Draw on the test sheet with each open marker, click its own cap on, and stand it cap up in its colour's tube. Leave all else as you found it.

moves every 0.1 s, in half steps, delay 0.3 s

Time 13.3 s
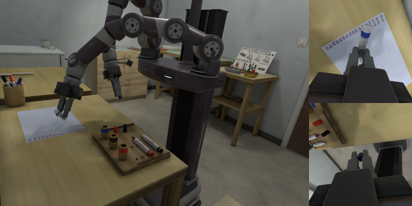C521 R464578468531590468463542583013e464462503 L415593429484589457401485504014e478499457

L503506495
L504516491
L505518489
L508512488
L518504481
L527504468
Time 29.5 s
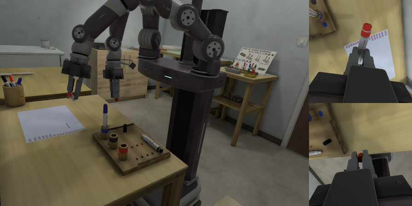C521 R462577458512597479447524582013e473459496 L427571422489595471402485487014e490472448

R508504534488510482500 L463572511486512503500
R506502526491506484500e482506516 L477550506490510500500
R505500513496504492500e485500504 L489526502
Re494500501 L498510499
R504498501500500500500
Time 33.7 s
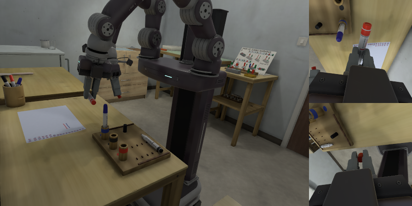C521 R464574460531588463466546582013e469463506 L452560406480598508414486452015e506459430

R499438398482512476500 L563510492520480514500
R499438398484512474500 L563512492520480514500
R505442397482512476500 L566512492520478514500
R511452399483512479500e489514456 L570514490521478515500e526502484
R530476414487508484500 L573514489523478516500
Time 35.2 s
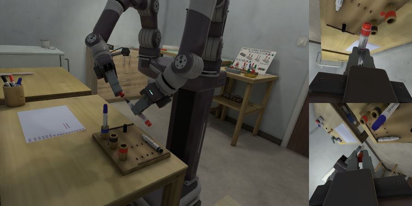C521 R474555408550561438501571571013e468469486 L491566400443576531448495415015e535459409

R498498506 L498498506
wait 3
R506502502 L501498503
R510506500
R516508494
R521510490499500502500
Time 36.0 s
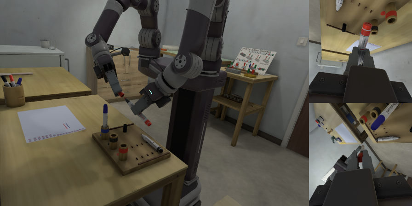C521 R474555409550561438501571571013e468469486 L491566400443576530448495415015e535459409

R522512489
R522514489
R522512489
R518510491
R516508494
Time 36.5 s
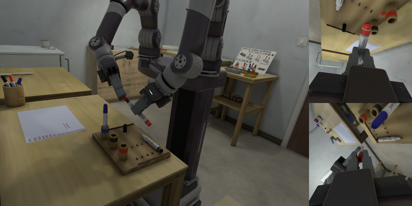C521 R477557407549561438500571571013e470471484 L491566400443576530448495415015e535459409

R516508494
R516506494
R515506496
R507502500
R500496507
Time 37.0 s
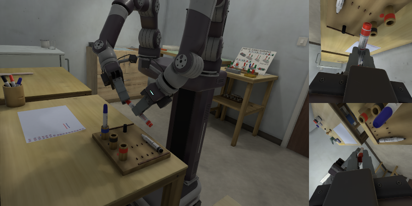C521 R481560404548562438501571571013e472473482 L492566400444577529448495415015e535459409

R496494509
R494494508
hold
L501498503500500500500
R499496504
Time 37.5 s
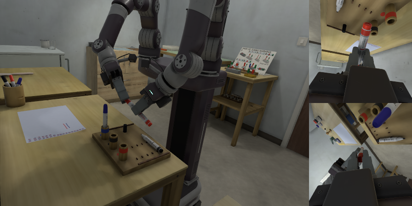C521 R480559405548562438501571571013e472472483 L491566400443576530448495415015e535459409

hold
L502498501500500500513
hold
hold
hold
L502496501
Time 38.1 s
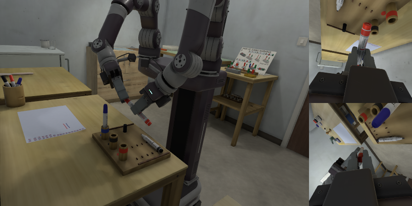C521 R480559405549562438501571571013e471472483 L491566401443576530448495415028e535459410

R501496496502496508500 L515480496
R503494488503490517500 L532466485498502499500
R508492481505484525500 L553474476494510491500
R507492476507482529500 L566494470490516483500
R505492475507480532500 L567514469486520478500
R505492475506480533500 L562528470482522476500
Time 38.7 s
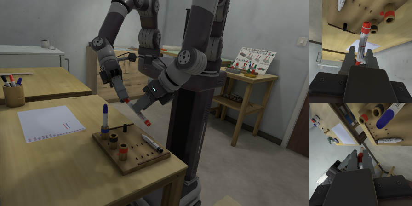C521 R480558404548565441494570571013e472471482 L494562399443577530448495415028e538456411

R505490475505480532500 L560534473484522474500
R505490475505480532500 L560534473484522474500
R505490475506482533500 L558534472482524476500
R504490473507482532500 L555532472484522477500
R502490475506480531500 L546524478486516481500
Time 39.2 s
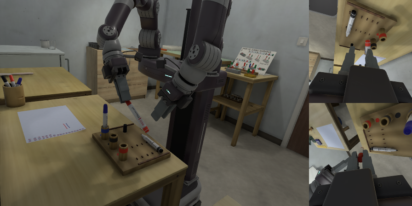C521 R482557397536580453462559571013e477468476 L511566391463588529433496426028e542456409

R502490475505480532500 L532518485490512486500
R502488475505480532500 L518508495494506491500
R504488473506480533500
R504488473506480533500 L501498503
R504488473505480532500
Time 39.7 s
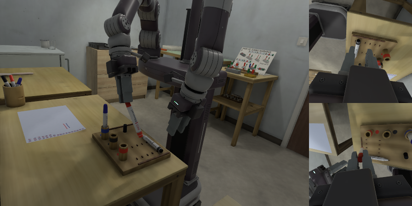C521 R483554389519591463435540565013e483468470 L523574384483596522421500439028e542458406

R502496479505482532500
R500504486506482531500
R499510494505484525500
R497512501502488518500
R498506503
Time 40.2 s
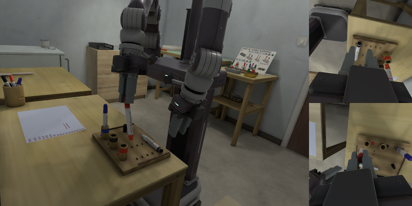C521 R483552381497595470416513552013e490473464 L524574384485597521421501439028e542458406

R499502504
R501498503500500500500
R501498503
R501500503
R499506504
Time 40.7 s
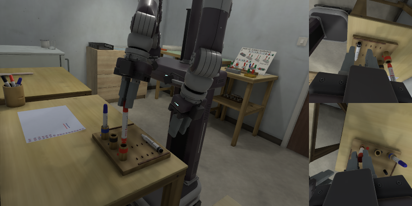C521 R483555380486595471411501545013e493476462 L524574384485597521421501439028e542458406

R499514504
R501520503
R501524503
R501532503
R501540503
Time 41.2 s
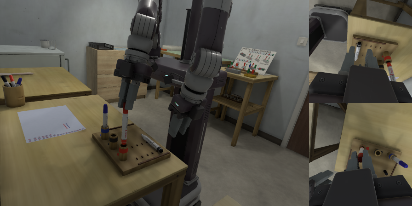C521 R483556380486595472411500545013e493477462 L524574384485597521421501439028e542458406

R501540503499500502500
R501536503
R499524504
R499514504
R501504503
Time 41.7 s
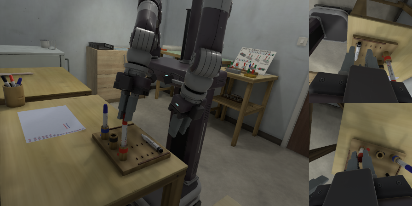C521 R483566380486595472411500545013e493482460 L524574384485597521421501439028e542458406

R501500503
hold
hold
R499498502500500500521
hold
R501498503
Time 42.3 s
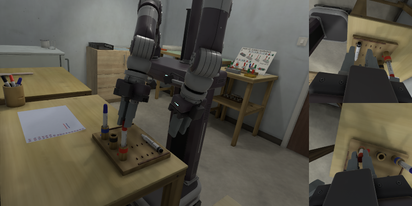C521 R483570380485595472411500545013e493484459 L524574384485597521421501439028e542458406

hold
R506494516
R516488540
R515494566500502500500
R504510590500504500500
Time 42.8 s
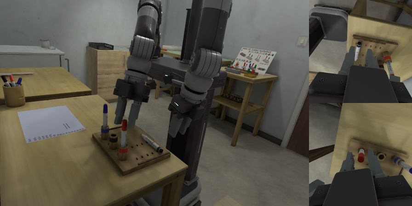C521 R483570380485595472411500545034e493484459 L524574384485597521421501439028e542458406

R491526603501504498500 L494502513
R481536606503506499500 L480512530500502500500
R477540605503506499500 L463520550
R478540604503506499500 L451528566
R481534591500506500500 L447532575
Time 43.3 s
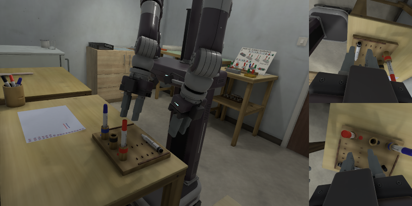C521 R484572398485595471412500547034e494473468 L524574385485597521421501439028e541459406

R486526570500504500500 L445532577
R491516545 L452526567
R496506519 L463520550
L479512531
hold
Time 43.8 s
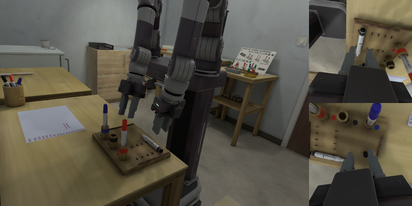C521 R479581420484595472414501551034e491470478 L513581399486597522420502440028e530461410

L499498504
hold
hold
hold
L499498502
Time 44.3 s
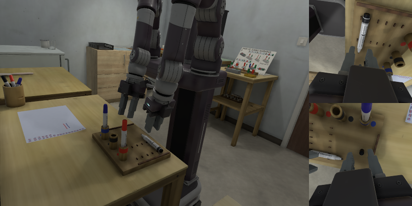C521 R479583424484595473414500551034e491470478 L506585408486597521420501440028e525463412

R499498502
L499498502
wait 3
R501518503500502500500 L499520504
R499540504 L501540506499500502500
R501550503 L501552503
R501548503 L501550503
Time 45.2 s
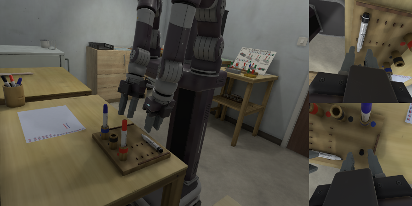C521 R478582424484595473414500551034e491470478 L506585408485597522420501440028e525463412

R501538503 L501540503
R499528504 L501526503
R501514503 L501512503
hold
hold
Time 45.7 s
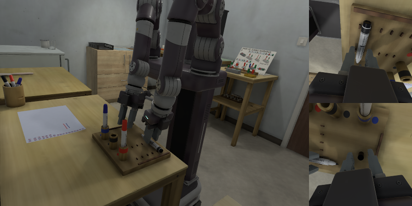C521 R478594424484595474415500552034e491480476 L506598408485596522420501440028e522474408

hold
R501498503499500502466 L502498501500500500472
hold
hold
hold
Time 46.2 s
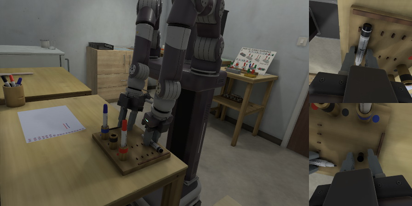C521 R479596424484595473415500552033e491482476 L506599408485597521420501440027e522476408

R498494503 L499494502
R494470508 L496470502
R489446517503502499500 L492442504497502501500
R477436537508508498500 L477424509493506500500
R466438557516514498500 L460418512489508498500
R464446563522522500500 L453424512489510498500
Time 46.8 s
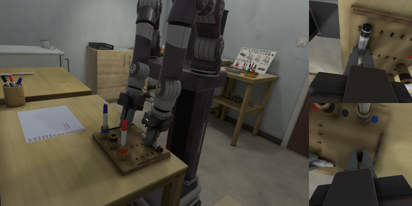C521 R478594424483595473415500552013e491481477 L506597408485596521420501440015e523474409

R470456562527526499500 L452434511489510498500
R475462565526528494500 L456440508488510499500
R478468567520528489500 L456442508488510499500
R485482558507524486500 L454444510490510500500
R491494545498516482500 L453448512488510499500
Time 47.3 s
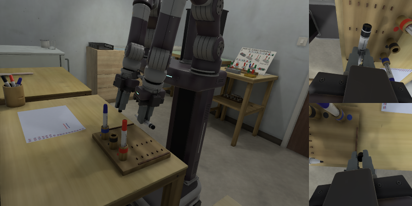C521 R470579437482598489423493563013e487465481 L496578410487598513416496446015e521457421

R495502535492512483500 L448452513488510499500
R498502528491510484500 L441458513487510498500
R499502523493508486500 L432464514486510500500
R499500519493506488500 L427472515486512500500
R499500516494506491500 L416482517483514500500
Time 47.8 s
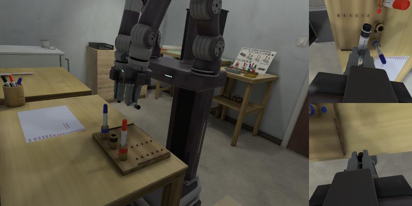C521 R467575450494600496435499576013e481458487 L484564412489599503411492455015e520448432

R500502517494506491500 L406494521481514499500
R500502517492506490500 L400510522481514499500
R499502519493506488500 L396522521483516500500
R498502521492506487500 L396532521482516502500
R498502521492506487500 L396536521482516502500
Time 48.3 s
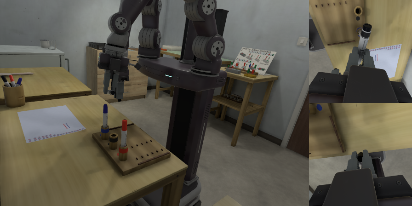C521 R466576455504599490441511580013e477458491 L463558415491599489407488467014e511450440

R498502521490508486500 L400542522482514502500
R499502523489508485500 L407552519480514501500
R498502528488510482500 L417564516480516501500
R497502532487512479500e477512530 L423572513480516501500
R500502529488510482500 L434580511483516500500
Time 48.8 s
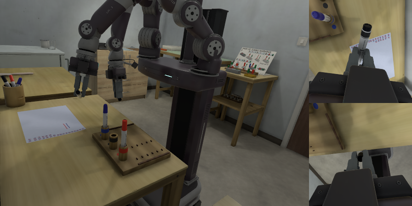C521 R465577460513598482447522582013e474460499 L437565420490597476403485481014e492467447

R500502522490508486500 L444584511484514502500
R500500510 L459570506486512503500
R502500504499500497500 L473552504489508502500
L487526501494506501500
R503498499500500500500
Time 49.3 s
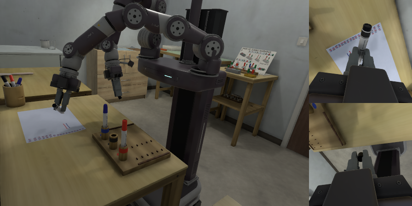C521 R464578468528591468460541582013e470463507 L414586424487591461401485497014e479494453

hold
L504500501
L503500499
hold
R503500499
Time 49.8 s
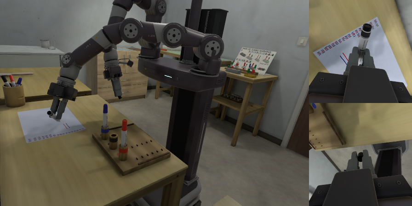C521 R464578468529590468461541582013e470464507 L410593424484589457401484503014e477504454

R506500499
hold
hold
hold
L504506501
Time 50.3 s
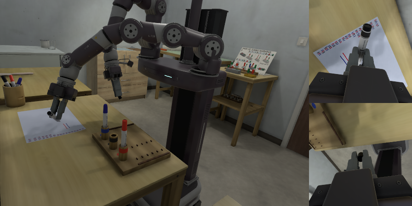C521 R464578468529590468461541582013e470464507 L410593424485589457401484503014e477504454

L506514499
L508516496
L508510491
L515504481
L526504469
L533504462
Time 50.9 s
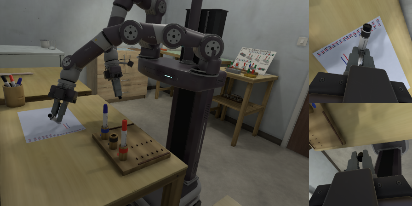C521 R464578468529590468461541582013e470464507 L411596424485589457401484503015e477506454

L534502460
L532500464
L528498466
L522486474
L516468484500498500500
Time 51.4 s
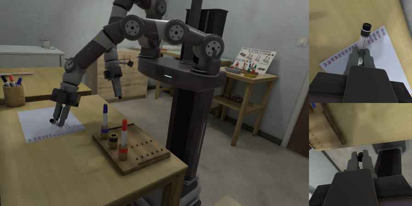C521 R464578468529590468461541582013e470464507 L416596417484589458401483503015e478501449

L516446491511492502500
L527432492521486502500
L545426494528482502500
L562426501532478503500
L572430505532478503500
